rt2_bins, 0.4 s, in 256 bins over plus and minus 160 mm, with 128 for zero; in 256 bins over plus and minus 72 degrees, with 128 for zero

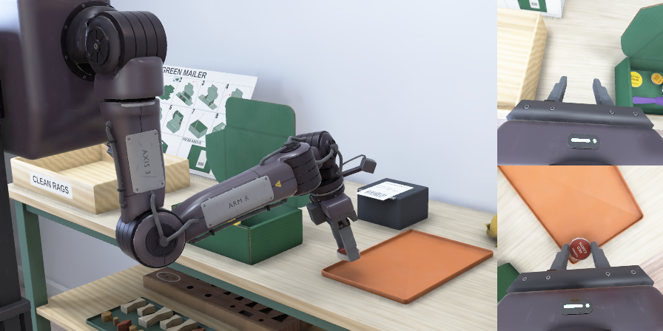R 464 -341 58, 26 -16 -95, -52 -85 0, 43. L 436 209 133, 67 0 -74, 0 -100 0, 50. Base. Camera -669 -1228 631, 68 68 -27, 70 -71 -4

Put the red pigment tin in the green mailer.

0 127 128 129 128 128 128 165 128 128 128 128 128 128 138 128 128 128
